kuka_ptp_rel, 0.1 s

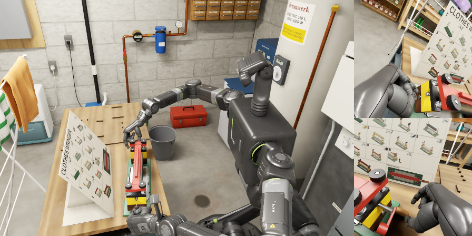R joints 71 63 -72 102 78 -43 43, 538 -226 58, -4 48 -88, 100 7 0, 18, tips 15 23 124, 15 69 125, 6 43 74, -10 40 66, -21 39 60. L joints 100 69 -118 113 61 -9 112, 505 180 83, 11 -90 -41, -93 -24 29, 0, tips 21 -44 80, 18 -47 124, 6 -44 75, -10 -40 66, -23 -39 60. Torso joints 239. Base. Camera 443 807 881, -10 -84 -54, -99 10 3

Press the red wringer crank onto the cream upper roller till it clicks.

; hold
